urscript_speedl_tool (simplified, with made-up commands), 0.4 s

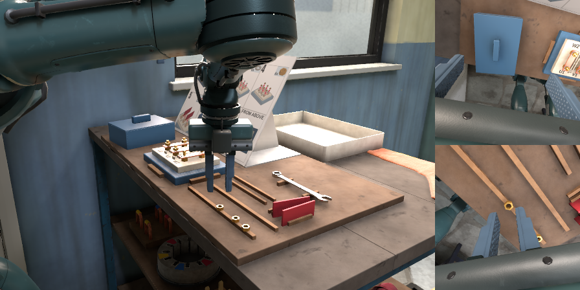R 5 281 630, -1 100 0, 100 1 7, 23. L -190 90 1097, 0 100 0, 53 0 -85, 110. Base. Camera 355, 0 31 95, 100 0 0

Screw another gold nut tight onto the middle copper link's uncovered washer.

right: speedl(in_tool([-0.002, 0.003, 0.039, 0.00, -0.01, -0.20]), a=5)
right: rq_move(202)
left: speedl(in_tool([0.000, 0.000, 0.000, 0.00, 0.00, 0.00]), a=5)
left: rq_move(0)
set_base([0.000, 0.000, 0.000])
